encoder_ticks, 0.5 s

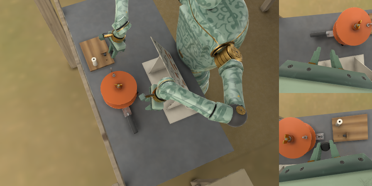R joints 108 23 -90 92 -130 100 31, 572 -65 190, 34 5 -94, 15 -99 0, 26. L joints 128 62 -107 113 -111 90 3, 508 283 222, 32 -12 -94, -34 -94 0, 32. Torso joints 292. Base. Camera 695 584 1276, -15 -33 -93, -93 37 2
3280,2305,1019,3093,570,3187,2396,26,3502,2757,833,3330,783,3076,2085,32,292,0,0,2048

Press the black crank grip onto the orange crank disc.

3268,2155,1033,2933,616,3126,2246,0,3502,2757,834,3330,784,3076,2086,32,292,0,0,2048
